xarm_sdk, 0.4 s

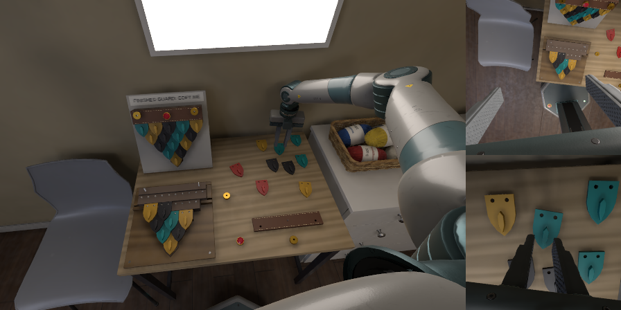R 667 -469 53, -1 1 -100, -44 -90 0, 28. L 611 168 690, 0 0 -100, 0 -100 0, 128. Base. Head -21 50. Camera 128 -30 768, 59 -23 -77, -37 -93 0
right.set_servo_cartesian([666.7, -468.8, 53.3, -180.0, 0.7, -26.1])
right.set_gripper_position(185)
left.set_servo_cartesian([611.1, 167.9, 690.1, -179.9, 0.1, 0.1])
left.set_gripper_position(850)
base.move(0.0, 0.0, 0.0)
head.move(-21.5, 50.0)

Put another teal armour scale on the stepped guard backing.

right.set_servo_cartesian([667.6, -471.9, 34.4, -180.3, 0.1, -26.1])
left.set_servo_cartesian([610.6, 168.6, 690.2, -180.0, 0.1, 0.1])
base.move(0.1, 0.0, 0.0)
